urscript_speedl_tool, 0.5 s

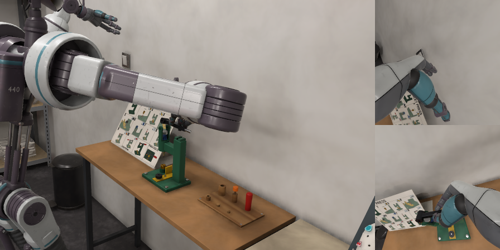R -27 554 1599, -54 62 56, 84 36 41, 0, tips 21 44 152, 24 73 154, 9 56 79. L -365 192 2079, 96 27 -9, 4 -44 -90, 119, tips 21 14 152, 30 -130 154, 6 -130 154. Base. Camera 837, 2 33 94, 100 -5 0

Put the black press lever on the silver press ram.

speedl(in_tool([-0.010, 0.009, 0.010, 0.00, 0.00, -0.01]), a=5) # right
rq_move(255) # right
set_thumb([0.000, 0.000, 0.000]) # right
set_index([0.000, 0.000, 0.000]) # right
set_middle([0.000, 0.000, 0.000]) # right
speedl(in_tool([0.000, 0.000, 0.000, 0.00, 0.00, 0.00]), a=5) # left
rq_move(0) # left
set_thumb([0.000, 0.000, 0.000]) # left
set_index([0.000, 0.000, 0.000]) # left
set_middle([0.000, 0.000, 0.000]) # left
set_base([0.000, 0.000, 0.000])
